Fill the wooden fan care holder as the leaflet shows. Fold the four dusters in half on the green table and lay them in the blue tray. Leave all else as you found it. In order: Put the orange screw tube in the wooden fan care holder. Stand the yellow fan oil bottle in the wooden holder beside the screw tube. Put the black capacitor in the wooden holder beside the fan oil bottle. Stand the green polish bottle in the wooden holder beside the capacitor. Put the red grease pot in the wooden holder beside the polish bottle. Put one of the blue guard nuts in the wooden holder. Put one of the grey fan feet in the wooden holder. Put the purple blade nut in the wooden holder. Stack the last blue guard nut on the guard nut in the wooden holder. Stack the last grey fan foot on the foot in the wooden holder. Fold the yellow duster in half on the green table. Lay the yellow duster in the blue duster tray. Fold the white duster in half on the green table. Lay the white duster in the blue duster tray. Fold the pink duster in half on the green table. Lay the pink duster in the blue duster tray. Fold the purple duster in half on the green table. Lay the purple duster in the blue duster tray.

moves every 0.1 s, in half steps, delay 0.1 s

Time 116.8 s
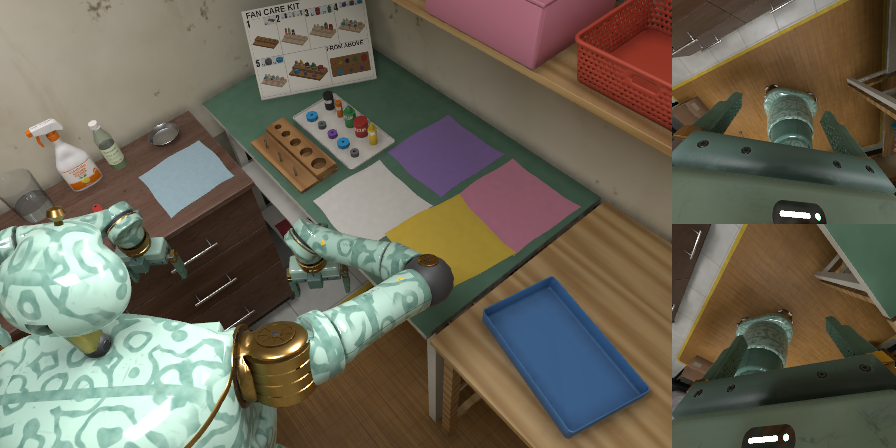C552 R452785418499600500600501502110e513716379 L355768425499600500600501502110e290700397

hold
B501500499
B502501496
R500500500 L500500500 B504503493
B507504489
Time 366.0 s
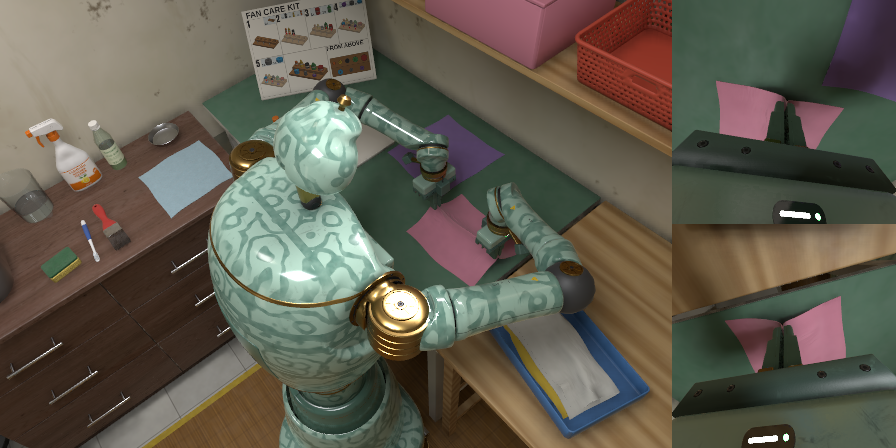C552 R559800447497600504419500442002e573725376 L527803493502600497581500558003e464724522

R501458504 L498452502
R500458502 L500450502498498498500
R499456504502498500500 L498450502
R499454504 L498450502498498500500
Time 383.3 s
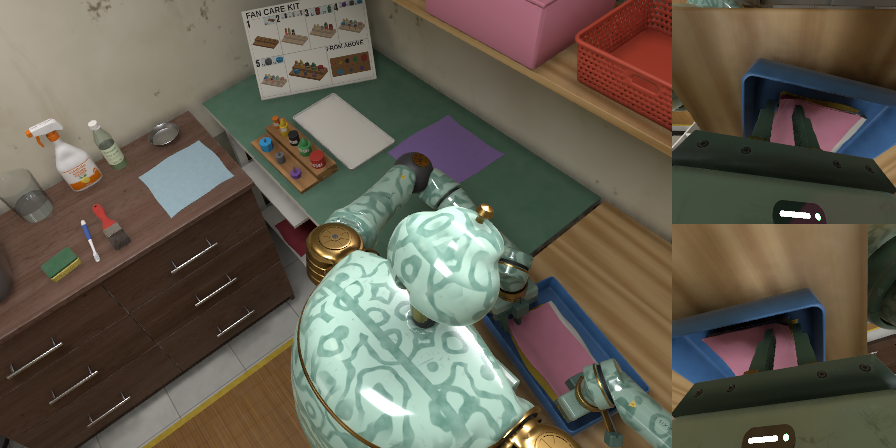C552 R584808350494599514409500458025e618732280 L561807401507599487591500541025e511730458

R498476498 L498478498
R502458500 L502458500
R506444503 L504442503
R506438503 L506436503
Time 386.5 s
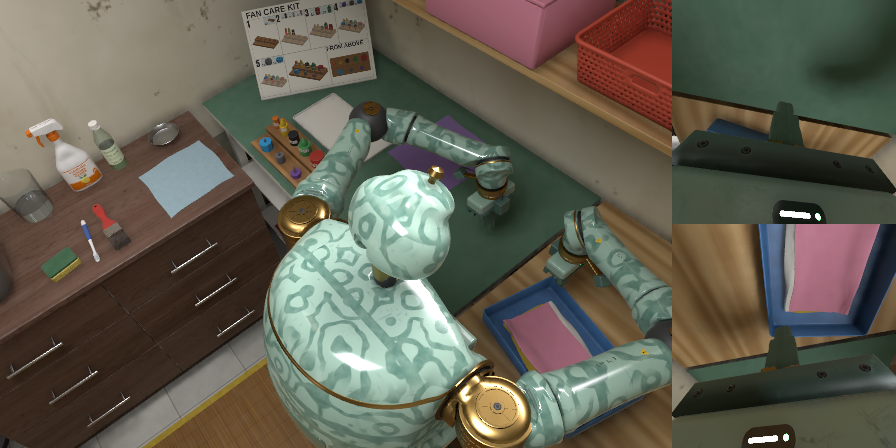C552 R587785416497600504420500440000e604717341 L555785460503600496580500560000e489712483

B501556500
B501559499
B500562499
B500563499
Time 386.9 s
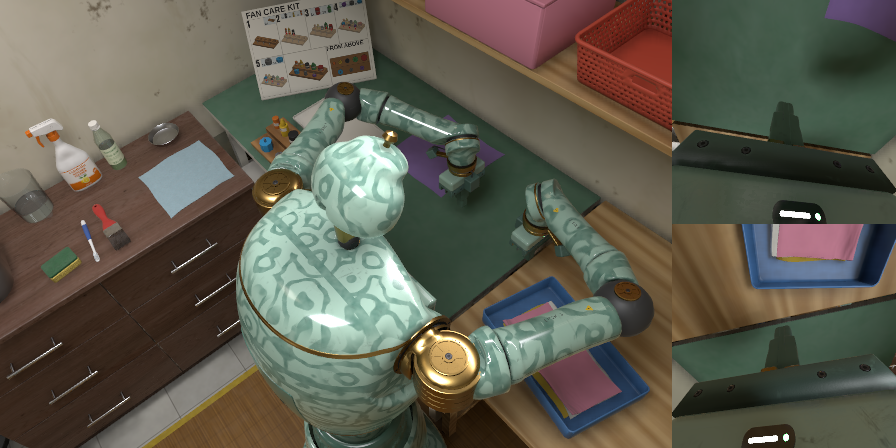C552 R573785436497600504420500440000e590717360 L540785480503600496580500560000e475712503

B501564499
B501564499
B501564499
B500563499
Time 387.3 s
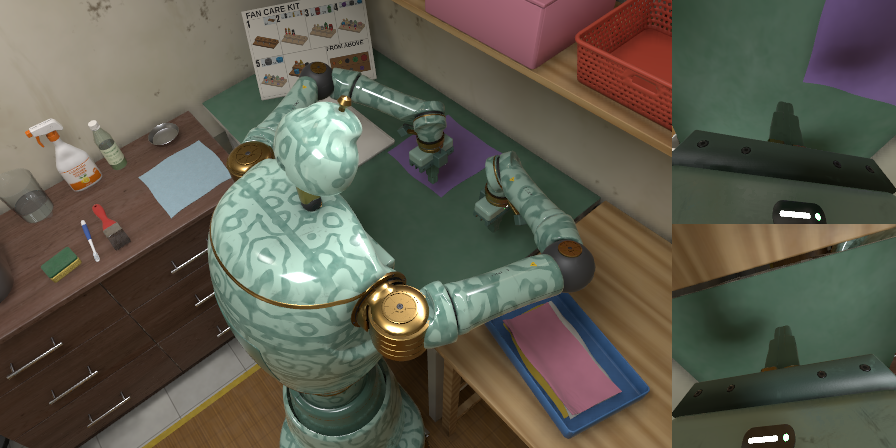C552 R556785458497600504420500440000e573717382 L524785502503600496580500560000e458712525

B500561500
B500558500
B501555499
B501552499
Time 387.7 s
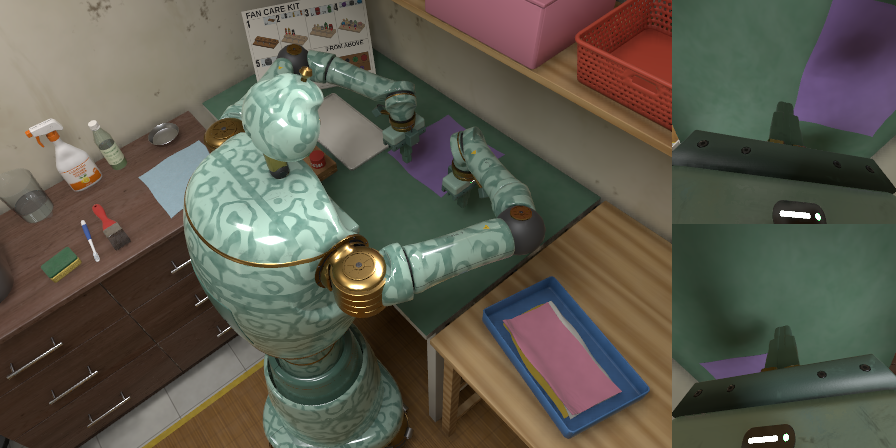C552 R540785479497600504420500440000e557717403 L508785523503600496580500560000e443712546

B501548500
B500543500
B500538499
B500531499
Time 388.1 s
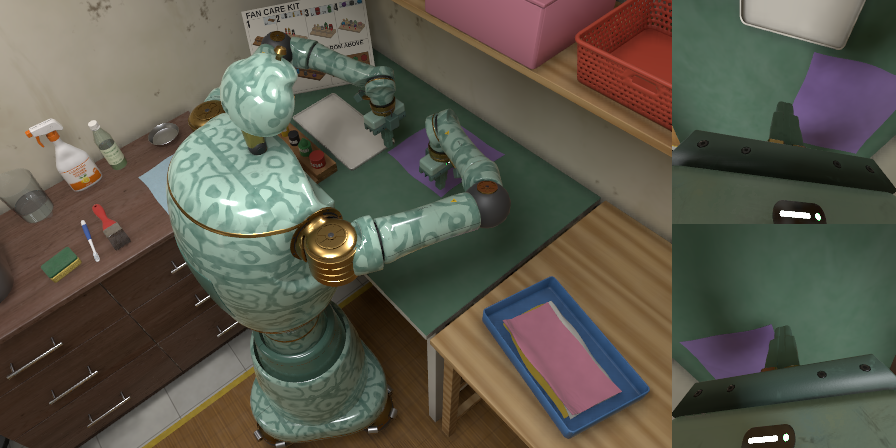C552 R529785495497600504420500440000e545717420 L496785539503600496580500559000e431712563

B500525500
B500520500
B501514500
B501507500
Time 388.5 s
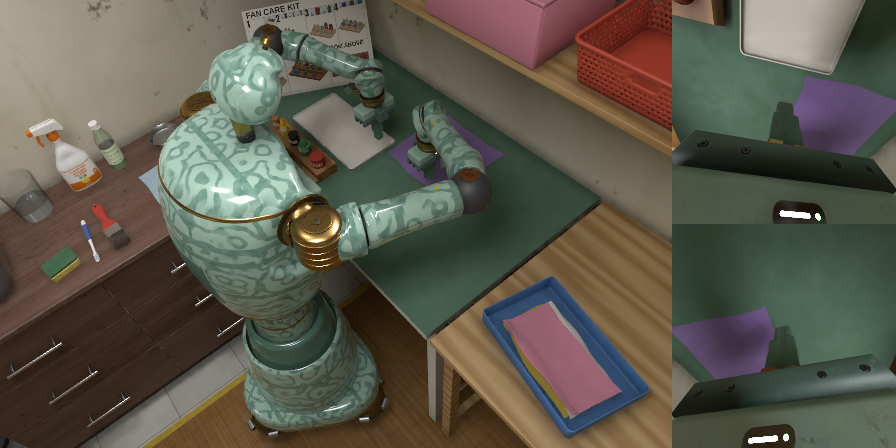C552 R523785503497600504420500440000e538717429 L490785547503600496580500559000e424712572

hold
hold
hold
hold
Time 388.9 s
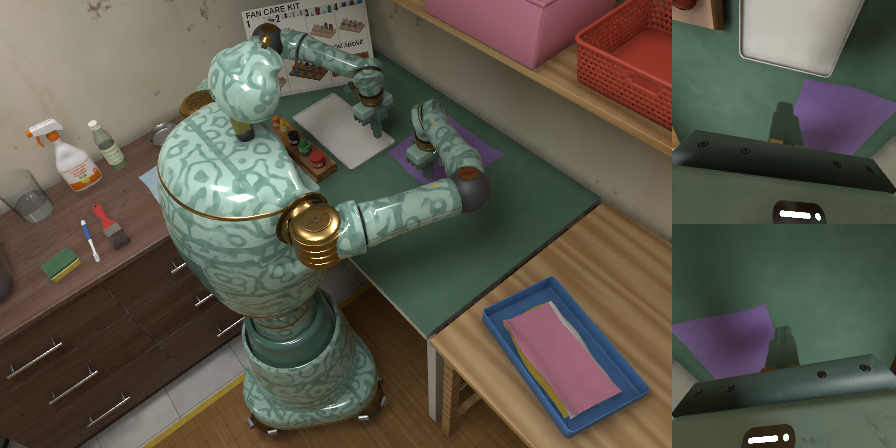C552 R522785504497600505420500440000e537717431 L490785547503600496580500559000e423712574

hold
hold
R502504500 L502504500
R513528510 L513528508
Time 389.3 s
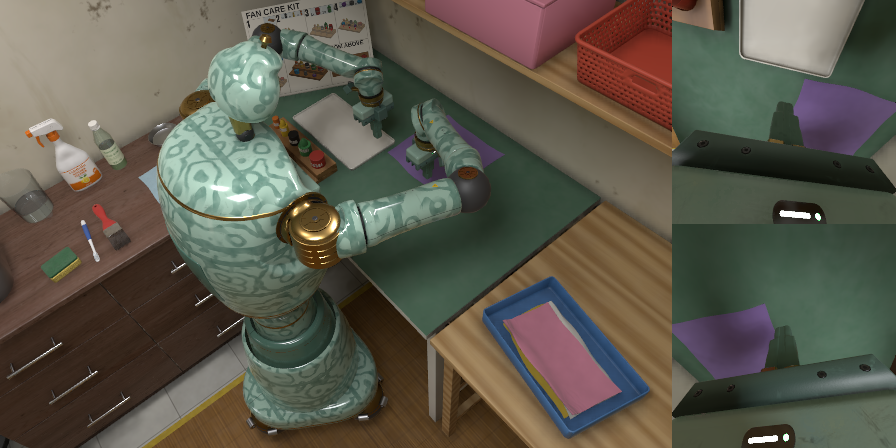C552 R522785504497600505420500440000e537717431 L490785548503600496580500559000e423712574

R523556520498500500500 L526556518502500500500
R529570525 L533570523502498500500
R531572525498498498500 L533572523502498500500
R531570523 L533570521
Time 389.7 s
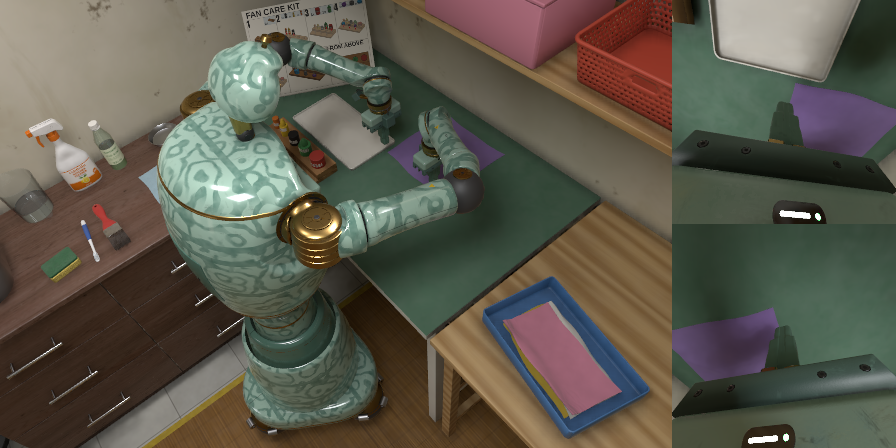C552 R527797508497600503420499440000e535722435 L496797552502600496580501560000e428718571

R529566523 L530566519502500500500
R518548515500500498500 L518550513
R505528505 L507530505
R500518500 L500518500
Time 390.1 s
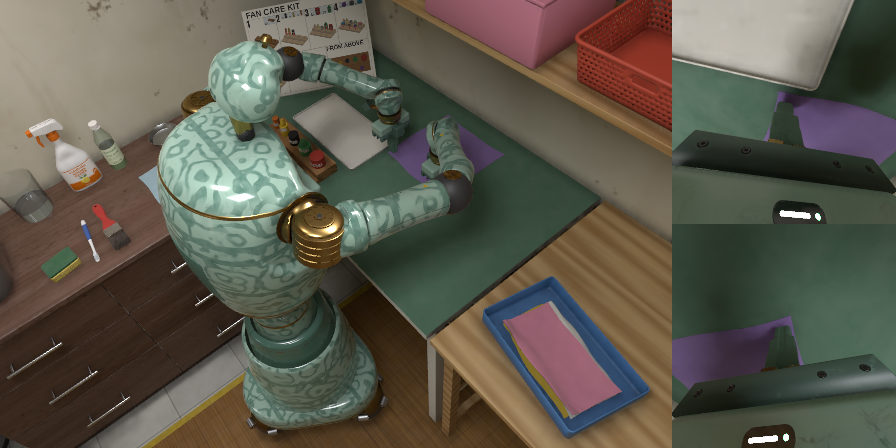C552 R532809512498600502420499440000e530730441 L501809555501600497580501560000e434727566

R498516498 L499516496
R493512491 L493510491
R484504483 L484504483
R476500472 L474504472
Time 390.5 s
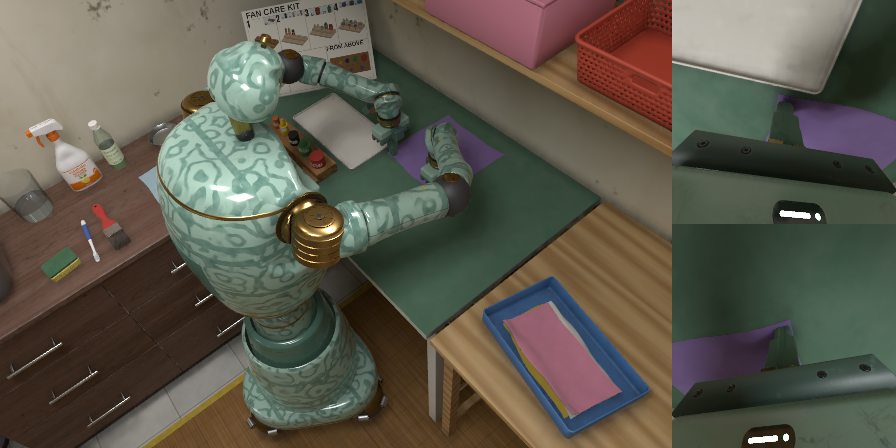C552 R531812511498600503420500440000e530732441 L500812554502600498580500560000e434728566

R469502465 L467504463
R467502461 L464504460
R466502460 L464504460
R465502462 L464504460
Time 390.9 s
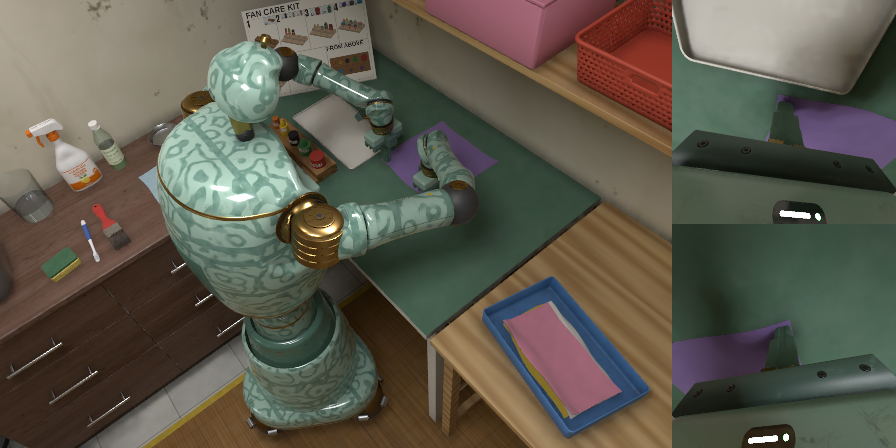C552 R525812504499600503420501440000e533732435 L494812548502600498580499560000e431728568

R465502462 L464504460
R466502460 L464504458
R466502460498500502500 L464504460
R466502460 L464504460
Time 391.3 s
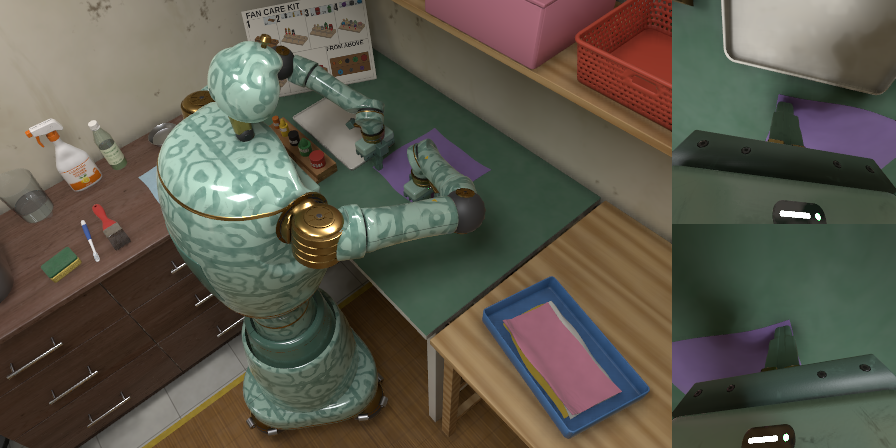C552 R519812497499600503420501440000e535731429 L488812540502600498580499560000e428728570

R466502460 L464504460
R466502460 L464504458
R466502460 L462504458
R466502460 L462504460
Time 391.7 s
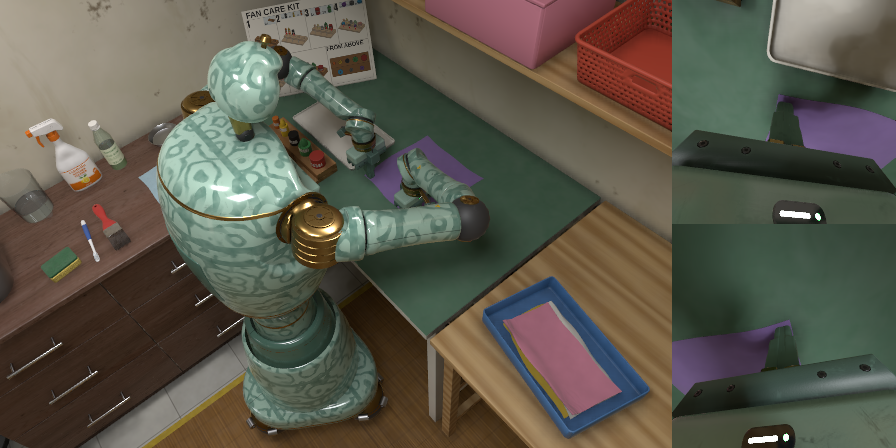C552 R512812489499600503420501440000e536731424 L481812532502600498580499560000e426728571

R467502461 L463504462
R469502463 L467504463
R471502467 L469504465
R478502474 L474504472
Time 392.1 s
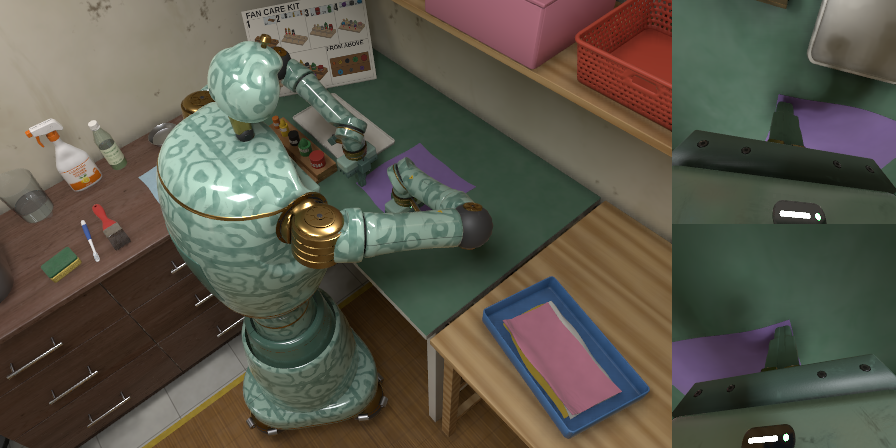C552 R505812481499600503420501440000e537732419 L474812524502600498580499560000e425729571

R483502481 L481504481
R490502488 L488504488
hold
hold
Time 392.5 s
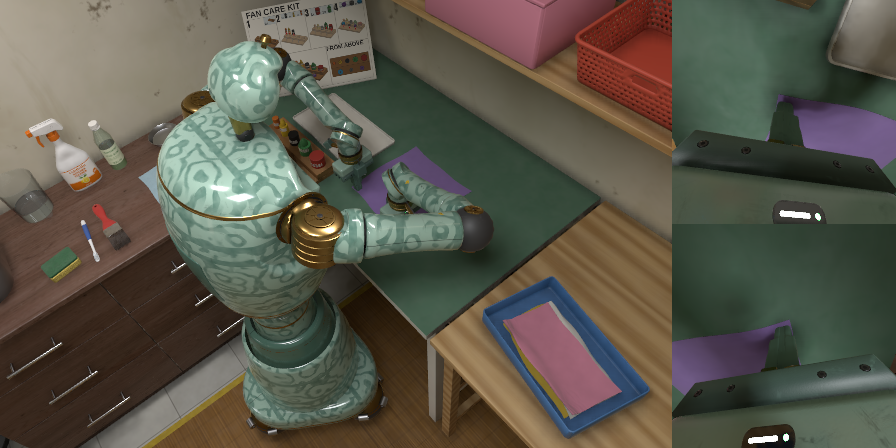C552 R503812479498600503420500440000e537732418 L472812522502600498580499560000e425729571

hold
R498492498 L495494495
R500482498 L496484497
R502476500 L500476500
R504476503500500500510 L504474503500500500510
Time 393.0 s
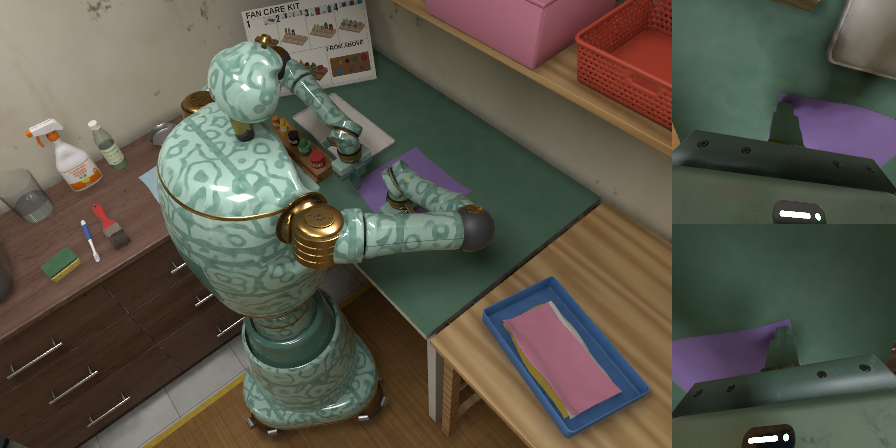C552 R503810478498600502420500440000e538731417 L471810522502600498580500560000e424729571

R522476515 L521476519
R542478531500500500521 L539478534500500500518
R551480536500502500500 L546480541498500500500
R551480536500502500510 L548480542498502500511
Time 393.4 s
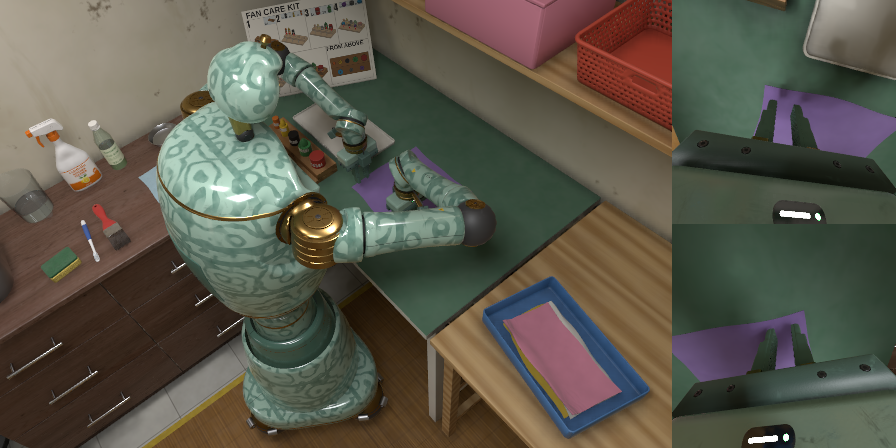C552 R509805483498600502420500440021e538728418 L477805527502600498580500560021e425725572

R551478536 L548480542
R551478536502502500511 L548478542500502498510
R551478536 L548478542
R548480533 L543480539
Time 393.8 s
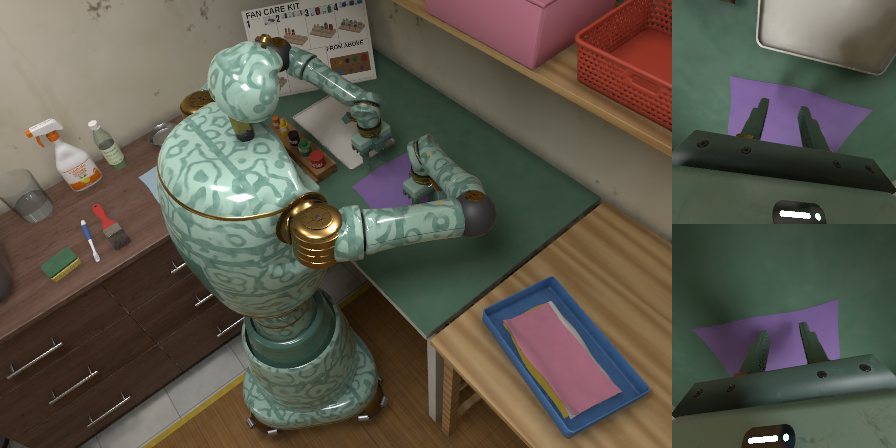C552 R522800492498600503419500441042e538724422 L489800537502600497581500559042e428721571

R529488521 L527488524
R509496507
hold
hold
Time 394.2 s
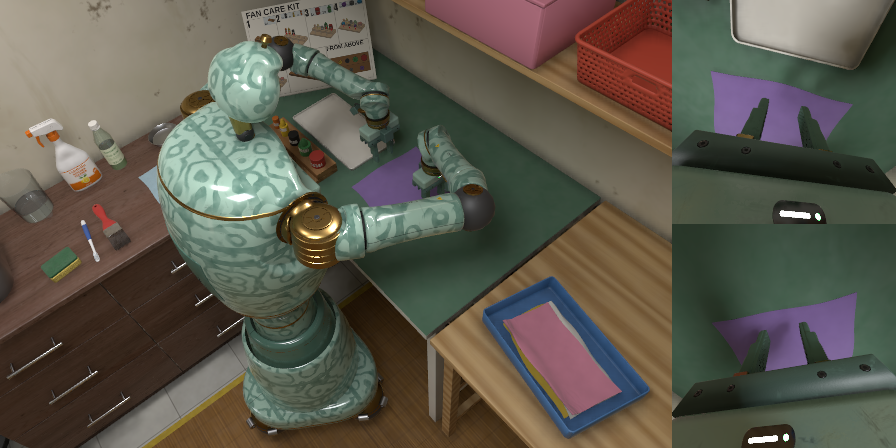C552 R525799495498600503419500441042e538723424 L493799540502600497581500559042e429720570

hold
hold
R500510498 L500506500
R500522498 L500514500500500500503
R500534500 L500522500
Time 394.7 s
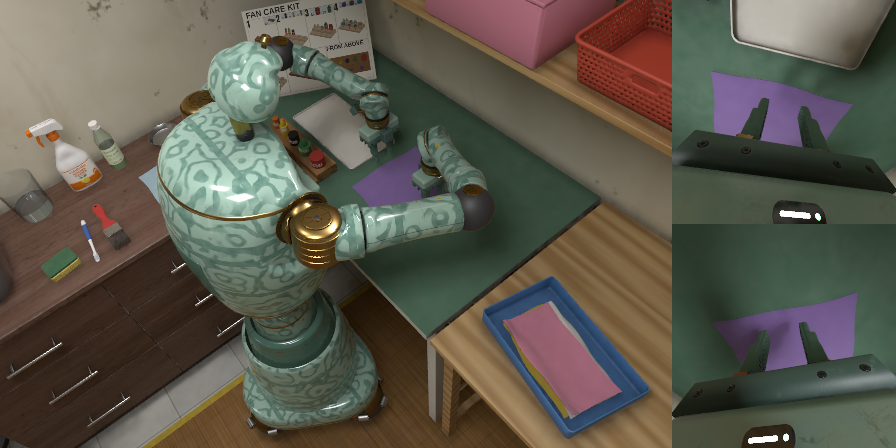C552 R525799494498600503419500441042e538723424 L493799540503600497581500559042e429721570

R500542500 L500526500502500500500
R500542500498500500500 L498526500
R500536500 L500522498
R498528500 L500516498500500500500
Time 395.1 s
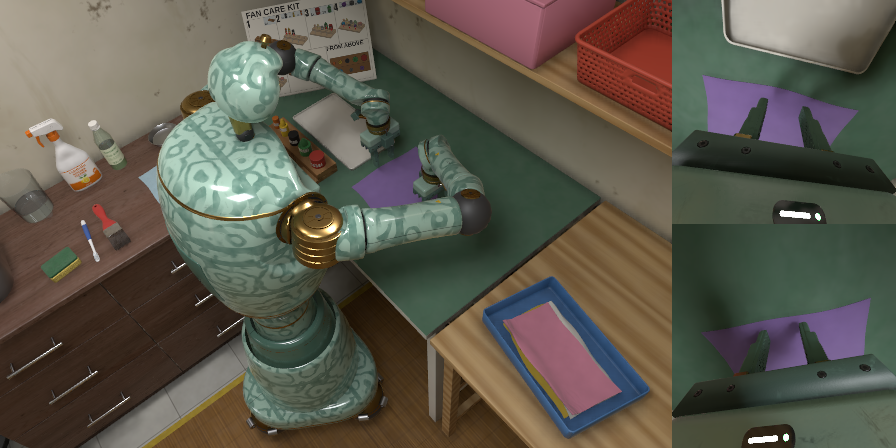C552 R526809495498600502419499441042e537729426 L493805540502600498581500559045e430724569

R498520500 L500512500
R500510500
L498502500
hold
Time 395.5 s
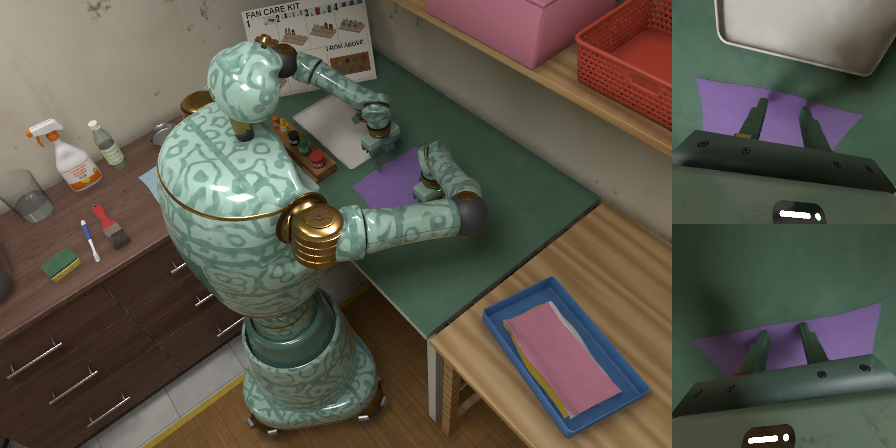C552 R525812495498600502419500441042e536730426 L493807540502600498581500559045e431725568

R500502500500500500492
hold
R498502498 L500498500
hold
hold
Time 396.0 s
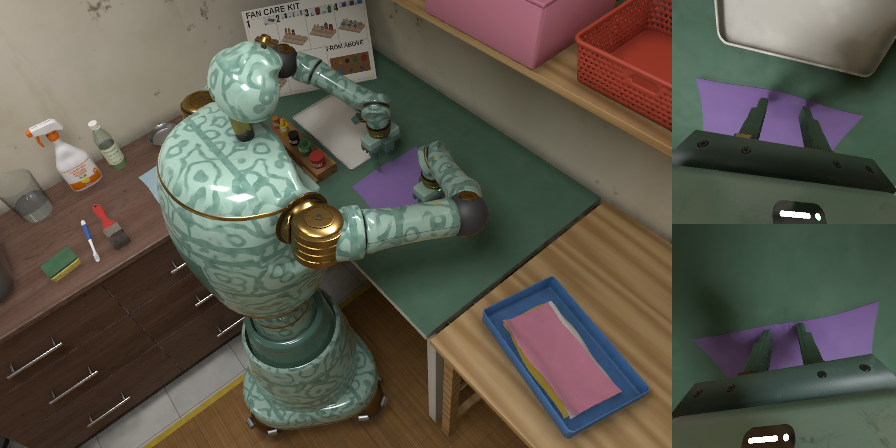C552 R525812495498600502419500441034e536730426 L493807540502600498581500559045e431726568

R498502498500500500494
hold
hold
R498504498500500500494
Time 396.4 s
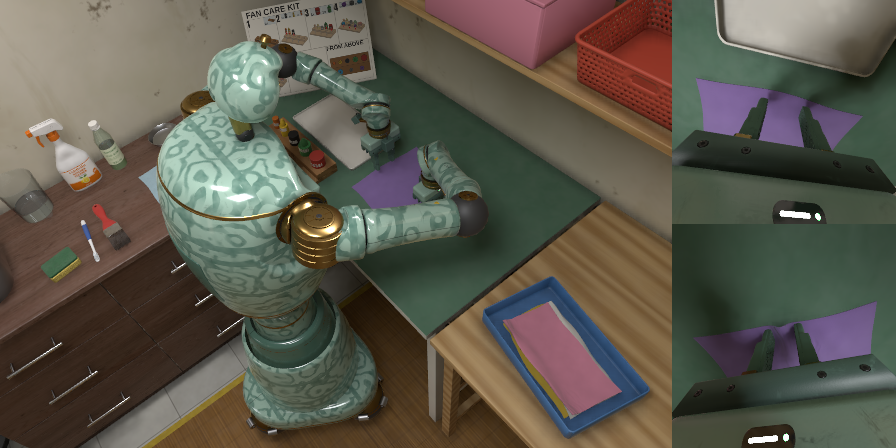C552 R525812495498600502419500441029e536730426 L493807540502600498581500559045e431725569

hold
R498502498
R498502498500500500493
hold
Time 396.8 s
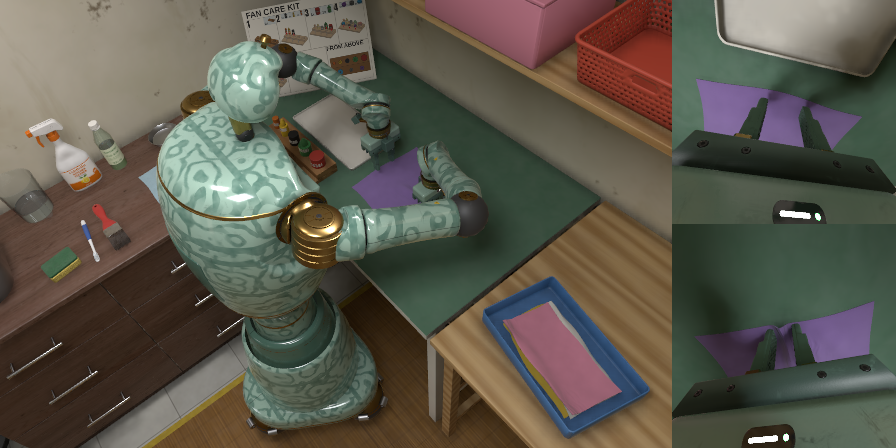C552 R525812494498600502419500441016e536730426 L493807540502600498581500559045e431725569

R499502496
R499504496500500500496
hold
R498502498
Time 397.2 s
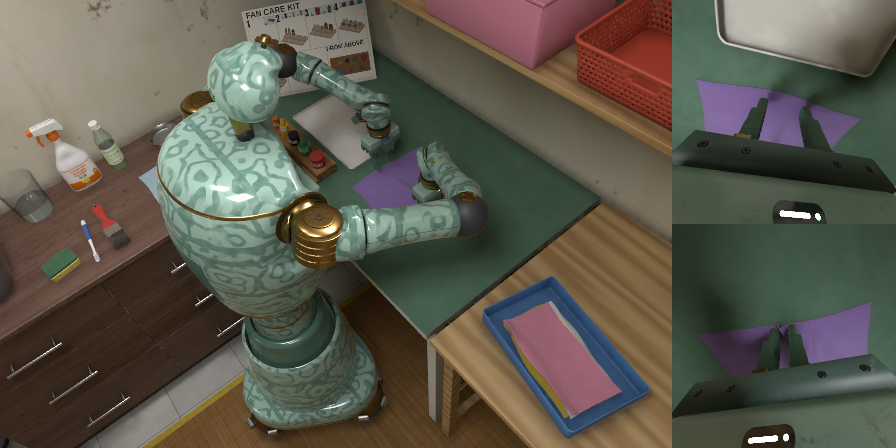C552 R525812494498600502419500441013e536730426 L493807540502600498581500559045e431725568

R496502497500500500496
hold
hold
hold
R498504498500500502495
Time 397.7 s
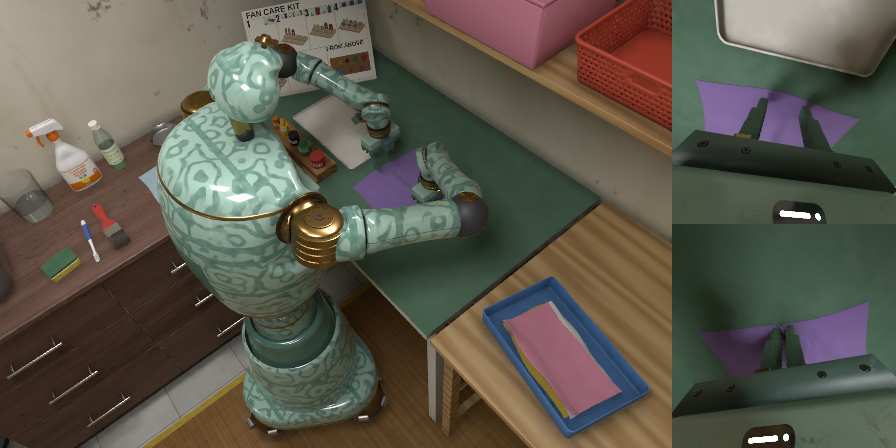C552 R525812494499600503419500441008e536730426 L493807540502600498581500559045e431725568

R497504495
hold
hold
hold
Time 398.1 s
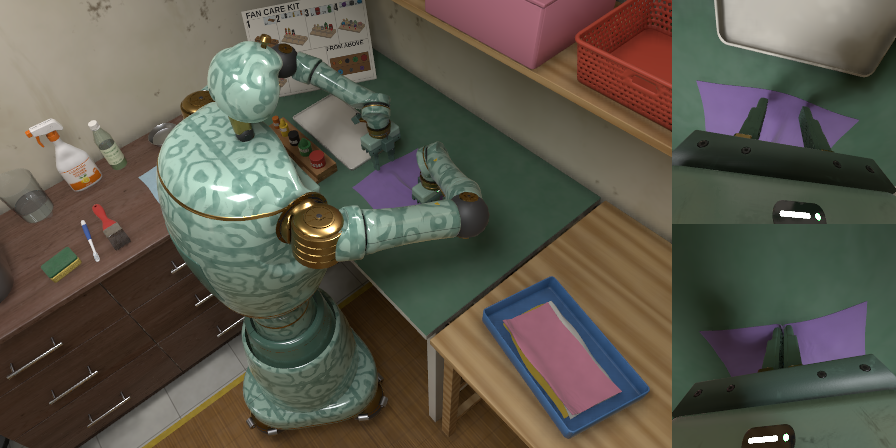C552 R525812494498600503419500441002e536730425 L493807540502600498581500559045e431725569

hold
R495504495
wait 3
R497496495 L500502500
R497488495 L500508500
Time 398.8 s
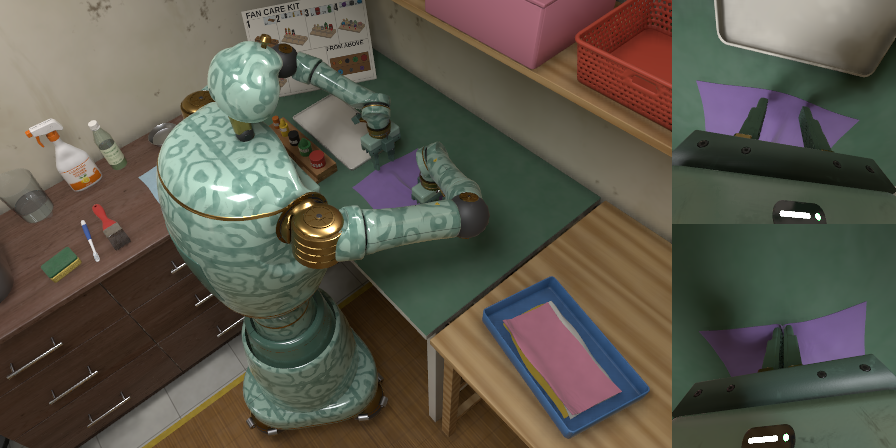C552 R524812494498600503419500441002e536730425 L493807540502600498581500559045e431725568

R498480498 L498512498
R500480500 L498514498
R500488500 L500514500
L500514500
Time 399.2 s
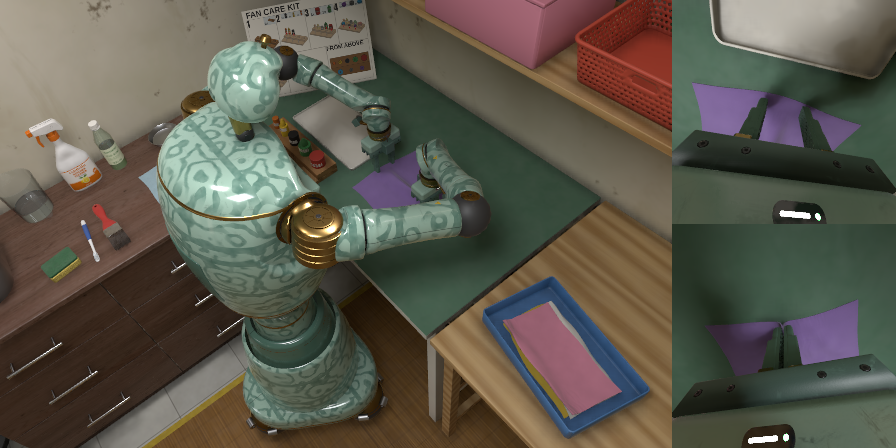C552 R524809493498600502419500441002e537728425 L493811540502600498581500559045e431727568

L500510498
L498506498
L498504500
L498504500500500502500
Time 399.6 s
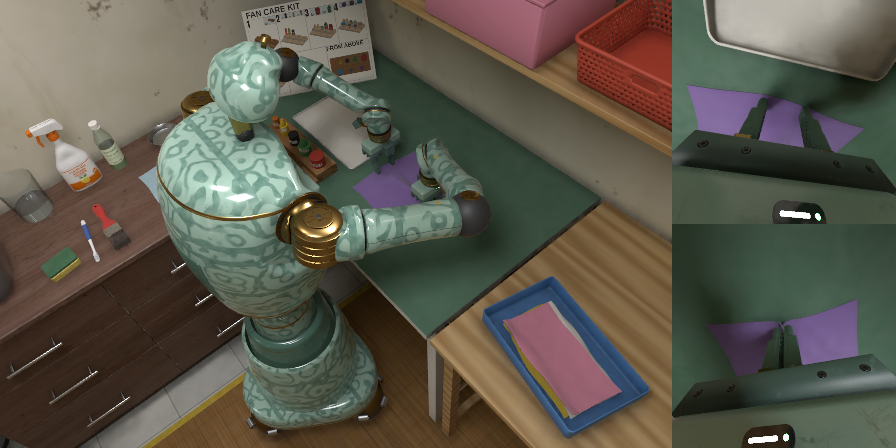C552 R524809493498600502419500441002e537728425 L493812540502600498581500559045e431728568

L498504500500500502495
L498504498
hold
hold
L498504498500500500494
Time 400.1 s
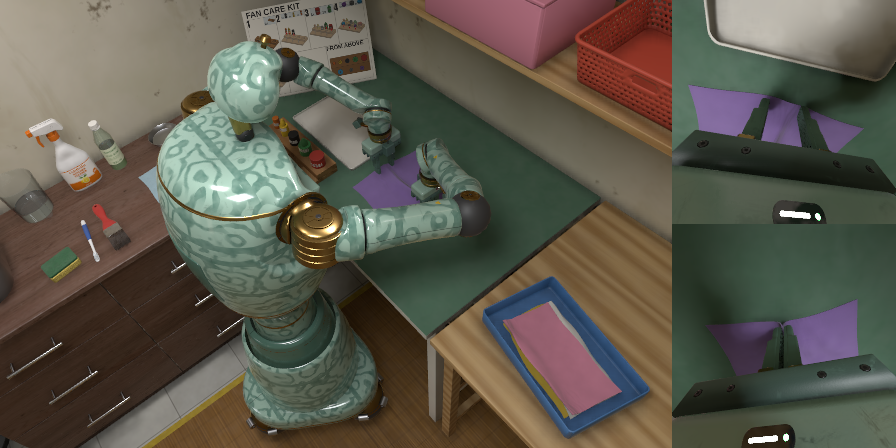C552 R524809493498600502419500441002e537728425 L493812540501600498581500559040e432728567

hold
hold
L498504500500500500494
hold
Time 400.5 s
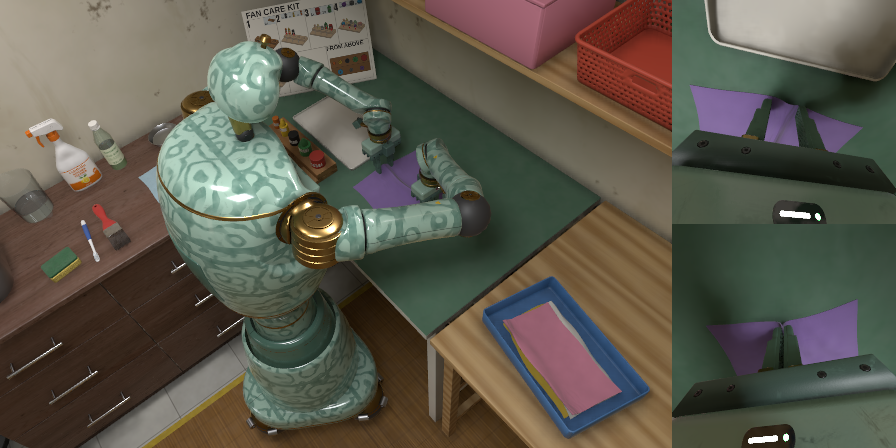C552 R524809493498600502419500441002e537728425 L493812540501600498581500559035e432728567

L498504500500500500493
L496504497
L496504497500500500493
hold
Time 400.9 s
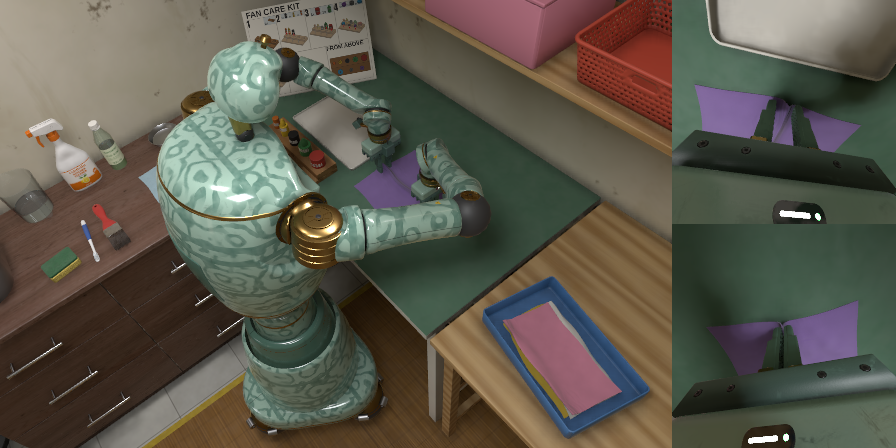C552 R524809493498600502419500441002e537728425 L493812540501600498581500559022e432728567

hold
L498504500498500500496
L496504499
hold
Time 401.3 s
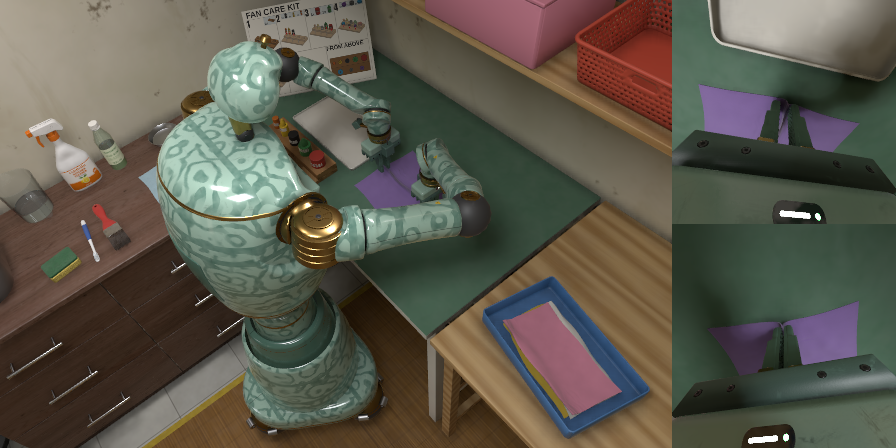C552 R524809493498600502419500441002e537728425 L492812540501600497581501559013e431728568

hold
L498504500500500500496
L496504499
L496504499500500500495
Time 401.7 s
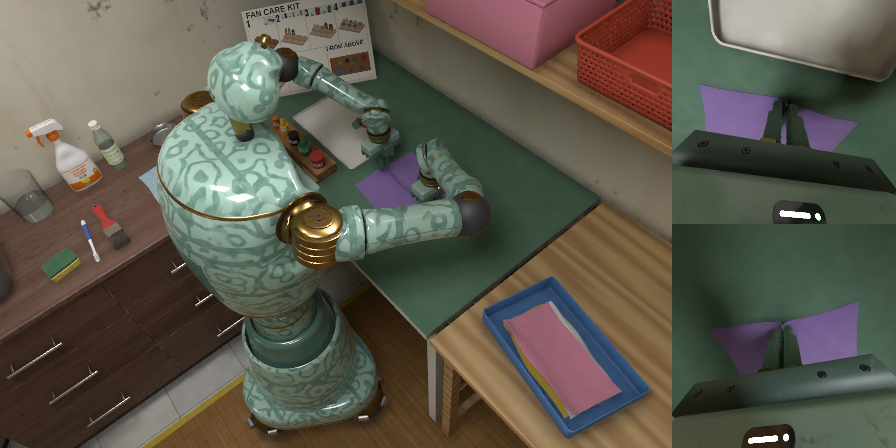C552 R524809493498600502419500441002e537728425 L492812540501600497581501559008e431728568

hold
L496504497
hold
L494504497
hold
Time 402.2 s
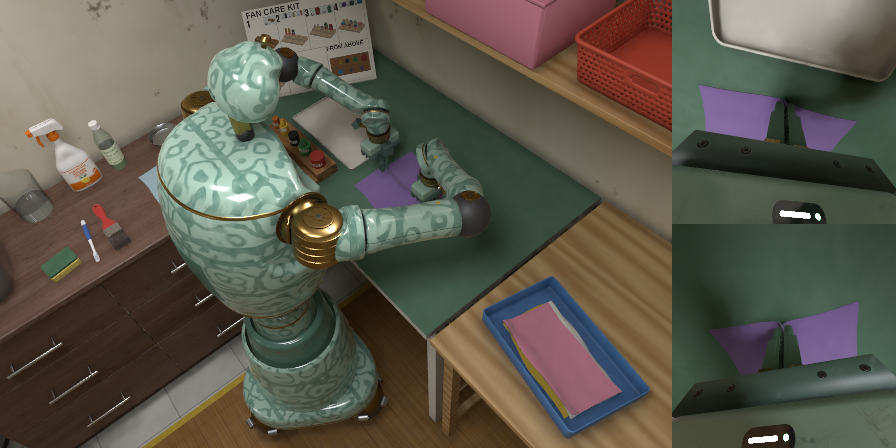C552 R524809493498600502419500441002e537728425 L492812540502600497581500559003e431728568

hold
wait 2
R498488500 L496492497500500500500
R500476500500502500500 L496478497
R502462498502502500500 L500458500
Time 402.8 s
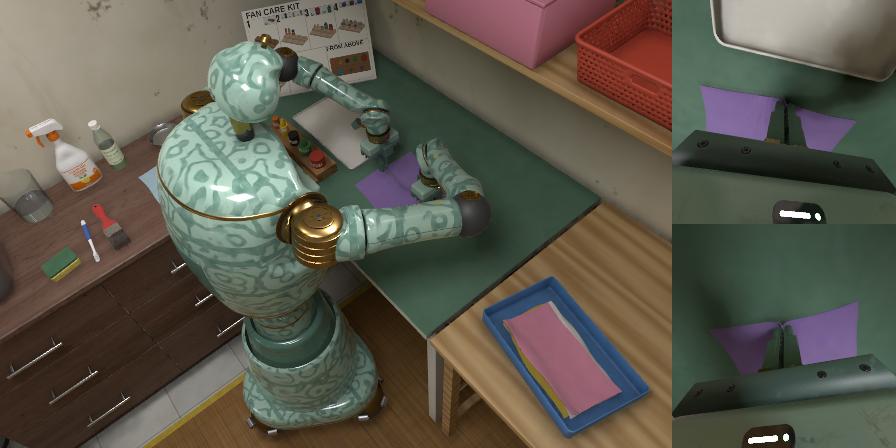C552 R524808493498600502419500441002e537728424 L492811539502600497581500559003e431728568

R502454498 L502448498498502500500
R503454496 L503446496
R505456497502498502500 L503450496498500498500
R506458499 L503452496498498498500
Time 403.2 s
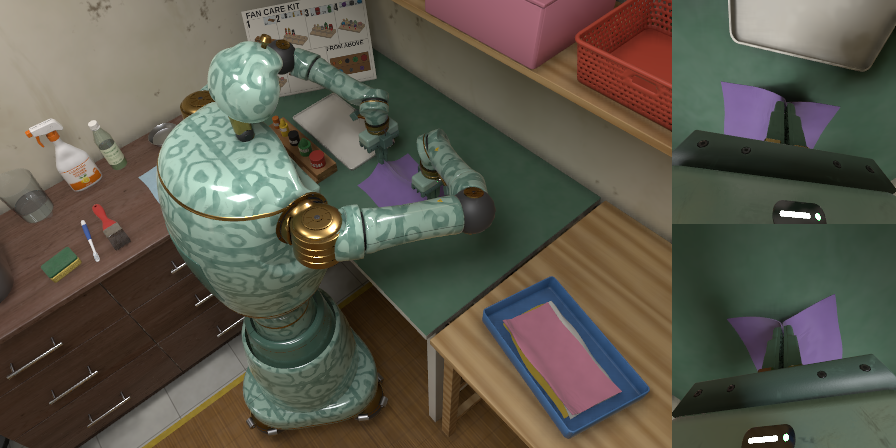C552 R525799493498600503419500442002e538723422 L492801539502600497582500558003e430722570

R504458499 L503452494
R504456499502498500500 L503450494498498500500
R503454496 L503450496
R502456498502498502500 L501452496498498500500
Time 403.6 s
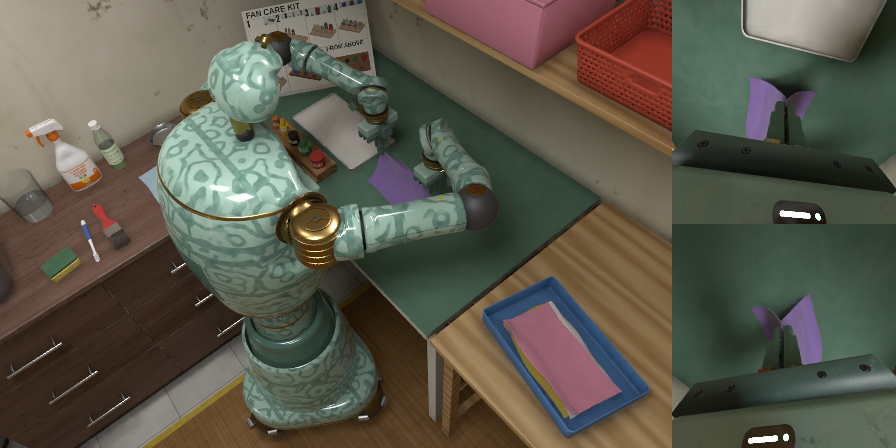C552 R526790493497600505420500441002e539718420 L493791538504600495581500559003e429716571

R500462500 L498456498498498498500
R500470500 L498464500498498498500
R500478500502500500500 L498476500
R500488500 L500488498
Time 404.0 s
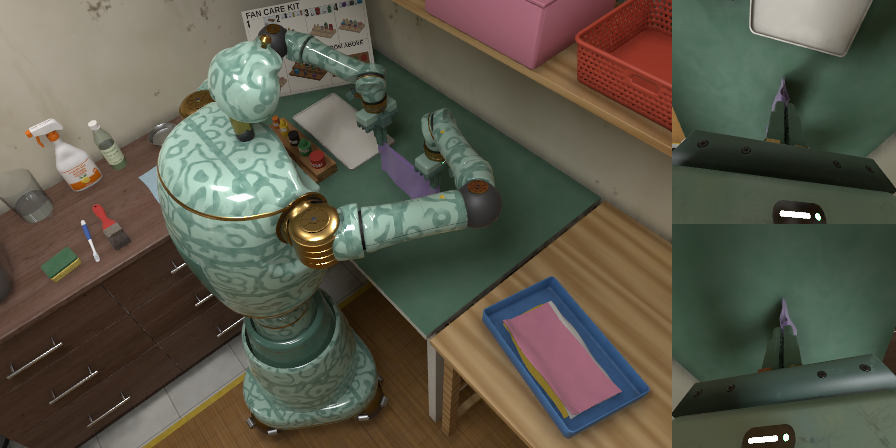C552 R527782493496600506420500440002e540713419 L493782538505600494580500560003e427712572

hold
hold
hold
R493506495 L491506495
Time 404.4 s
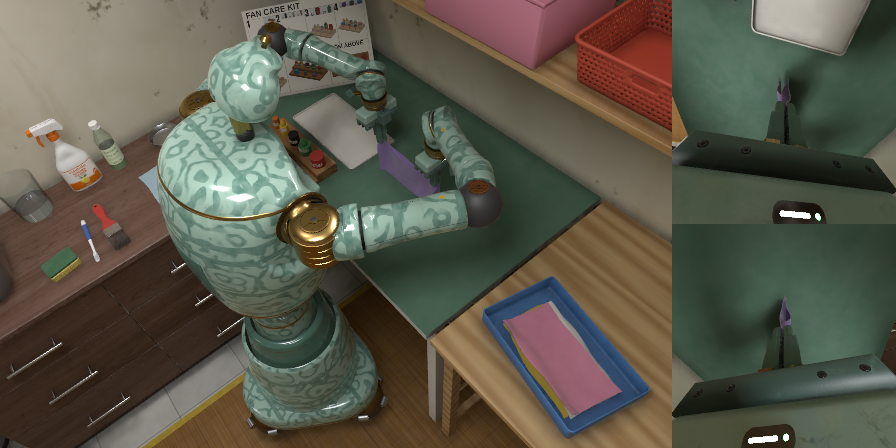C552 R527780493495600506420500440002e540713418 L493780537505600494580500560003e427711572

R486516488 L483514489
R476524482 L478524483
R473528480e500526486 L473530478
R469532477e500528486 L469532477
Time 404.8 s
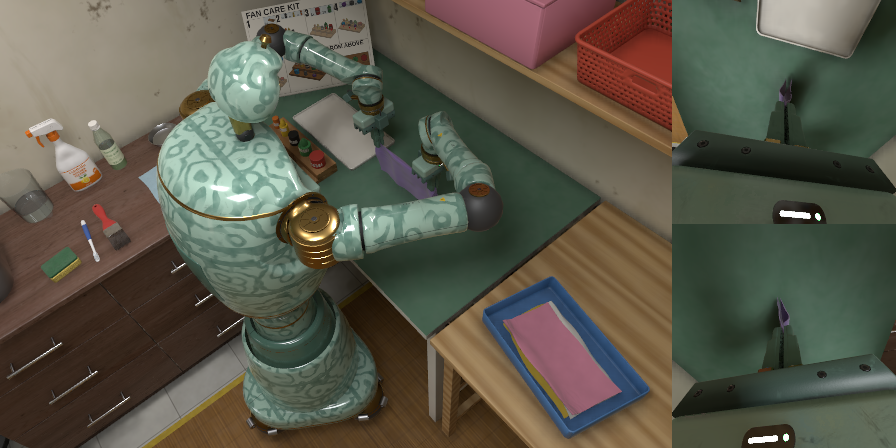C552 R524783491495600507420500440002e540715417 L490783535505600494580500560003e426713572

R469532477 L469532477
R471534477 L471534477
R471534477 L471534477
R471534477 L471532477498500500500
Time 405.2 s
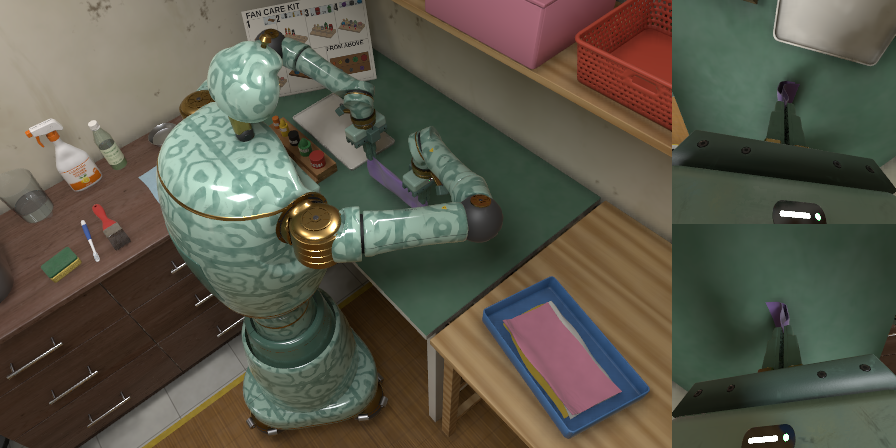C552 R517792485495600507420500440002e540721413 L483792530505600494580500560003e424718573

R471534477 L471532477
R471532477 L471534477
R471532477 L471534477
R471534477 L471532477
